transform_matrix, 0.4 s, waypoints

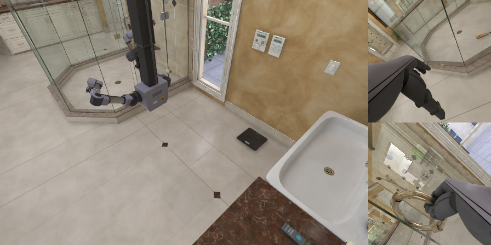R 657 -287 1259, 100 -9 -1, -9 -100 2, 0, tips 15 46 122, 21 51 125, 5 46 124, -11 47 122, -30 57 111. L 455 406 796, 0 0 -100, -100 0 0, 96, tips 15 12 123, 26 -105 124, 5 -106 125, -16 -106 122, -40 -102 103. Base. Camera -1402 914 2004, 51 -50 -70, -70 -71 -1
right matrix: 0.009 -0.091 0.996 0.657 0.020 -0.996 -0.091 -0.287 1.000 0.020 -0.008 1.259; gripper: 0.000; thumb: 0.015 0.046 0.122; index: 0.021 0.051 0.125; middle: 0.005 0.046 0.124; ring: -0.011 0.047 0.122; little: -0.030 0.057 0.111
left matrix: 0.000 -1.000 0.001 0.455 -1.000 0.000 -0.001 0.406 0.001 -0.001 -1.000 0.796; gripper: 0.096; thumb: 0.015 0.012 0.123; index: 0.026 -0.105 0.124; middle: 0.005 -0.106 0.125; ring: -0.016 -0.106 0.122; little: -0.040 -0.102 0.103
base: 0.000 0.000 0.000

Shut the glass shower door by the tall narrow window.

right matrix: 0.001 -0.019 1.000 0.704 -0.004 -1.000 -0.019 -0.276 1.000 -0.004 -0.001 1.260; thumb: 0.019 0.072 0.107; index: 0.019 0.027 0.113; middle: 0.005 0.038 0.118; ring: -0.011 0.041 0.119; little: -0.027 0.044 0.107
left matrix: 0.000 -1.000 0.000 0.454 -1.000 0.000 0.000 0.408 0.000 0.000 -1.000 0.796
